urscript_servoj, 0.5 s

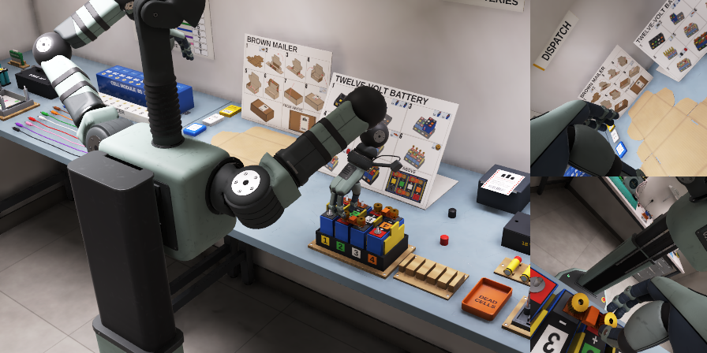R joints 118 21 42 85 70 -65 156, 419 -200 128, 0 0 -100, -96 29 0, 17, tips 13 25 104, 20 54 106, 6 55 105, -9 36 47. L joints 170 60 50 103 84 -19 -53, 434 357 402, 0 0 -100, -100 0 0, 81, tips 13 10 103, 18 -89 104, 3 -89 105, -11 -90 102. Torso joints 740. Base. Camera -822 -1018 1087, 66 57 -50, 63 -78 -6
servoj([2.0585, 0.3636, 0.7272, 1.4793, 1.2257, -1.1271, 2.7299]) # right
rq_move(201) # right
set_thumb([0.013, 0.025, 0.104]) # right
set_index([0.020, 0.054, 0.106]) # right
set_middle([0.006, 0.055, 0.105]) # right
set_ring([-0.009, 0.036, 0.047]) # right
servoj([2.9671, 1.0447, 0.8784, 1.7978, 1.4743, -0.3363, -0.9279]) # left
rq_move(0) # left
set_thumb([0.013, 0.010, 0.103]) # left
set_index([0.018, -0.089, 0.104]) # left
set_middle([0.003, -0.089, 0.105]) # left
set_ring([-0.011, -0.090, 0.102]) # left
set_torso([0.740])
set_base([0.000, 0.000, 0.0000])

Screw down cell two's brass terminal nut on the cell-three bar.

servoj([2.2414, -0.0850, 0.4583, 1.6902, 1.0725, -0.9589, 1.9571]) # right
rq_move(175) # right
set_thumb([0.013, 0.021, 0.104]) # right
set_index([0.020, 0.059, 0.105]) # right
set_middle([0.005, 0.058, 0.105]) # right
set_ring([-0.009, 0.035, 0.050]) # right
servoj([2.9674, 1.0429, 0.8799, 1.8000, 1.4748, -0.3373, -0.9245]) # left
set_base([0.000, 0.000, 0.0001])
